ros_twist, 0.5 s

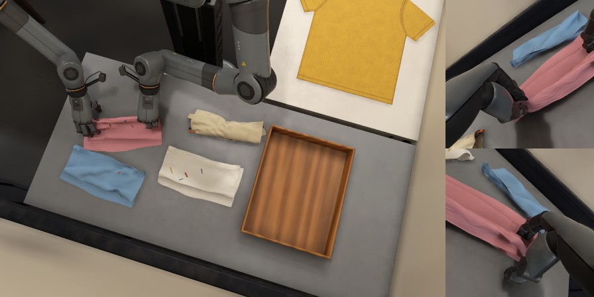R 417 -190 17, 1 6 -100, 97 23 2, 68, tips 17 6 123, 27 88 124, 6 95 123, -16 87 121. L 365 -3 51, 9 -5 -99, -97 -24 -7, 0, tips 16 -35 124, 24 -51 125, 6 -51 125, -13 -47 121. Base. Camera 603 350 1165, -19 -6 -98, -30 95 0

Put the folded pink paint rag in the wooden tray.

right_twist: {linear: {x: 0.004, y: -0.001, z: -0.001}, angular: {x: 0.00, y: 0.00, z: 0.00}}
right_gripper: {position: 0.064}
right_thumb: {thumb_x: 0.000, thumb_y: 0.000, thumb_z: 0.000}
right_index: {index_x: 0.000, index_y: 0.000, index_z: 0.000}
right_middle: {middle_x: 0.000, middle_y: -0.014, middle_z: 0.003}
right_ring: {ring_x: 0.000, ring_y: 0.000, ring_z: 0.000}
left_twist: {linear: {x: 0.000, y: 0.000, z: 0.000}, angular: {x: 0.00, y: 0.00, z: 0.00}}
left_gripper: {position: 0.000}
left_thumb: {thumb_x: 0.000, thumb_y: 0.000, thumb_z: 0.000}
left_index: {index_x: 0.000, index_y: 0.000, index_z: 0.000}
left_middle: {middle_x: 0.000, middle_y: 0.000, middle_z: 0.000}
left_ring: {ring_x: 0.000, ring_y: 0.000, ring_z: 0.000}
cmd_vel: {linear: {x: 0.000, y: 0.000}, angular: {z: 0.000}}
